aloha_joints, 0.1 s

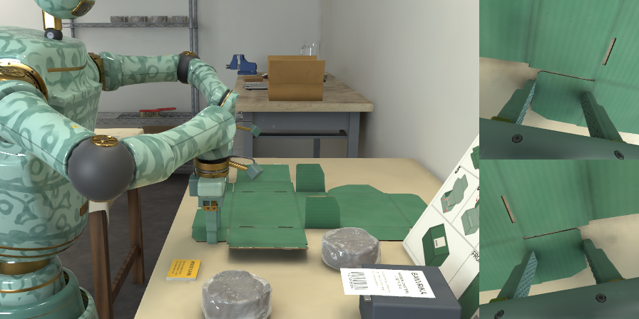R joints 85 45 -79 114 -135 107 34, 475 -170 15, 0 8 -100, -2 -100 -8, 62. L joints 106 42 -104 113 112 -87 97, 477 160 15, 1 -7 -100, 1 -100 7, 62. Torso joints 211. Base. Camera 555 -1177 418, -3 97 -25, 100 3 0
[1.846, 0.733, -1.823, 1.969, 1.962, -1.527, 1.690, 0.57, 1.491, 0.784, -1.385, 1.983, -2.363, 1.869, 0.593, 0.57, 0.211, 0.000, 0.000, 0.000]

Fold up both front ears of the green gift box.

[1.847, 0.736, -1.811, 1.973, 1.966, -1.513, 1.682, 0.55, 1.490, 0.784, -1.371, 1.988, -2.349, 1.864, 0.595, 0.55, 0.211, 0.000, 0.000, 0.000]
